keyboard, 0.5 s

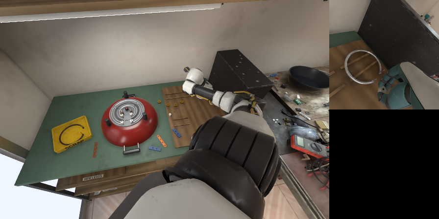R 240 637 639, 0 100 0, 89 0 46, 6, tips 15 37 124, 23 59 125, 7 56 124, -10 43 56, -22 42 51. Base. Head -51 51. Camera 732, 0 78 63, 100 0 0

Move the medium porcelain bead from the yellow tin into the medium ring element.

> d33 f12 w1 e1 x6
